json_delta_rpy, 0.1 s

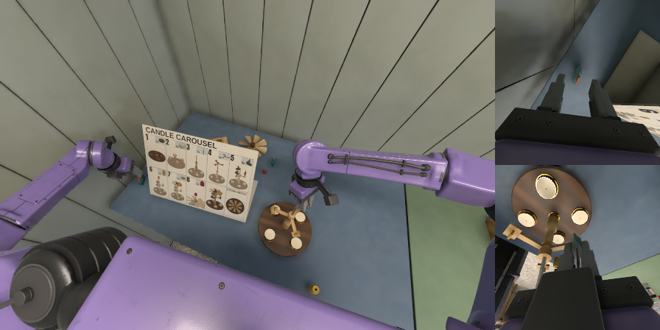R 385 -91 153, -16 -21 -97, 81 -59 0, 16. L 350 580 78, 24 8 -97, 32 -95 0, 42. Base. Head 17 56. Camera 118 21 710, 54 16 -83, 29 -96 0

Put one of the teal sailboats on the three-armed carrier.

{"right": {"grip": 0.29}}
